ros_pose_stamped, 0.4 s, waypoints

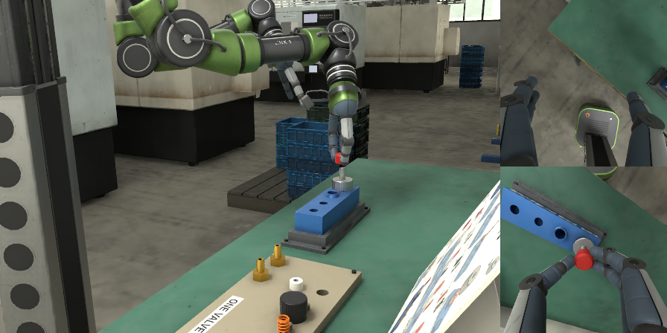R 567 -77 136, 0 0 -100, -4 100 0, 20, tips 0 -20 145, 12 17 146, -12 18 146. L 507 237 219, 37 7 -93, 8 -100 -4, 126, tips 0 75 145, 12 -74 147, -12 -74 147. Base. Camera 376 -1107 397, 0 97 -26, 100 -1 -3
right_pose: {position: {x: 0.5670, y: -0.0767, z: 0.1363}, orientation: {x: -0.022, y: 1.000, z: 0.002, w: 0.000}}
right_gripper: {position: 0.0200}
right_thumb: {thumb_x: 0.0000, thumb_y: -0.0195, thumb_z: 0.1451}
right_index: {index_x: 0.0115, index_y: 0.0171, index_z: 0.1464}
right_middle: {middle_x: -0.0115, middle_y: 0.0179, middle_z: 0.1463}
left_pose: {position: {x: 0.5066, y: 0.2366, z: 0.2190}, orientation: {x: -0.981, y: -0.037, z: -0.190, w: 0.029}}
left_gripper: {position: 0.1261}
left_thumb: {thumb_x: 0.0000, thumb_y: 0.0752, thumb_z: 0.1454}
left_index: {index_x: 0.0115, index_y: -0.0741, index_z: 0.1465}
left_middle: {middle_x: -0.0115, middle_y: -0.0741, middle_z: 0.1465}
base: {forward: 0.0000, left: 0.0000, turn_left: 0.000}

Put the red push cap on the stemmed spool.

right_pose: {position: {x: 0.5692, y: -0.0779, z: 0.1273}, orientation: {x: -0.017, y: 1.000, z: -0.004, w: -0.013}}
right_gripper: {position: 0.0051}
right_thumb: {thumb_x: 0.0000, thumb_y: -0.0136, thumb_z: 0.1433}
right_index: {index_x: 0.0115, index_y: 0.0116, index_z: 0.1445}
right_middle: {middle_x: -0.0115, middle_y: 0.0133, middle_z: 0.1455}
left_pose: {position: {x: 0.5067, y: 0.2368, z: 0.2189}, orientation: {x: -0.981, y: -0.037, z: -0.190, w: 0.029}}
base: {forward: 0.0000, left: -0.0002, turn_left: 0.000}
